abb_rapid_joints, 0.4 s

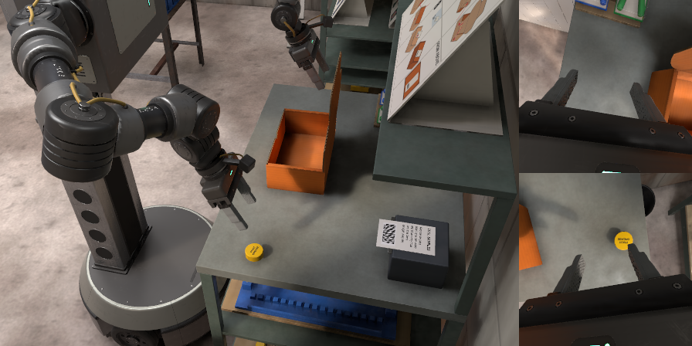R joints 96 54 -117 128 -60 -34 -25, 481 -328 915, 43 1 -90, 4 -100 0, 68. L joints 101 27 -122 116 -60 -32 -4, 557 207 929, 49 1 -87, 2 -100 0, 83. Torso joints 763. Base. Camera 734 -1055 1725, -21 71 -67, 97 25 -4
T_ROB_R: MoveAbsJ [96.2,54.1,-116.8,128.0,-60.1,-33.6,-24.9], vmax, fine, tool0;
T_ROB_R: g_MoveTo 67.8;
T_ROB_L: MoveAbsJ [101.4,26.7,-122.4,116.0,-59.7,-31.6,-3.6], vmax, fine, tool0;
T_ROB_L: g_MoveTo 83.3;
Set_torso [763.0];
Set_base [0.0,0.0,0.0];

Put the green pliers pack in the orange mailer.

T_ROB_R: MoveAbsJ [93.6,60.7,-117.4,124.8,-53.8,-32.8,-36.7], vmax, fine, tool0;
T_ROB_L: MoveAbsJ [97.0,25.7,-122.3,93.2,-48.4,-22.4,-25.2], vmax, fine, tool0;
Set_base [0.1,0.0,0.0];
